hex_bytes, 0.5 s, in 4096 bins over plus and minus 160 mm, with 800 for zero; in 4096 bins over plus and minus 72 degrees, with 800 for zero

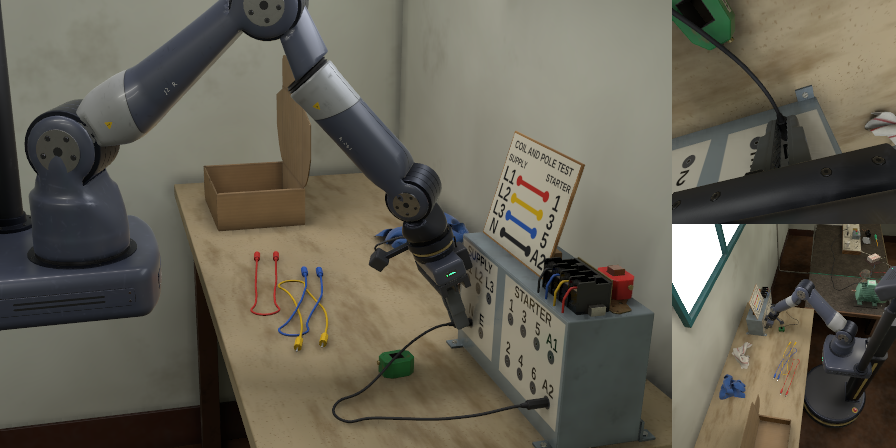R 194 578 1275, 35 93 10, -24 -1 97, 11. Base. Camera 643, 0 32 95, 100 -1 0

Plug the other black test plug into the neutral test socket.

80980E7F68067FA800C81800800800
